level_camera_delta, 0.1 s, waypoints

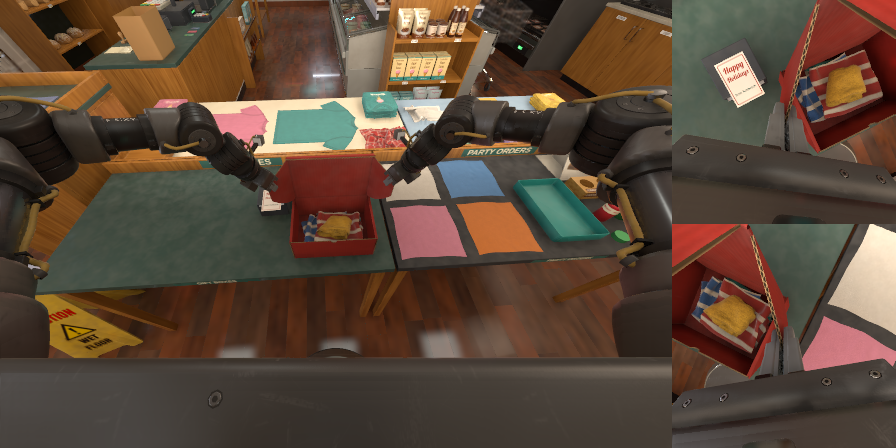R 171 511 537, -27 89 35, 75 -3 66, 2. L -202 512 511, 23 89 39, 83 3 -55, 2. Base. Head 0 54. Camera 1563, 0 81 58, 100 0 0

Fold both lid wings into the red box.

R497500499500503501498 L503500499500497499498 B499500500 E500500
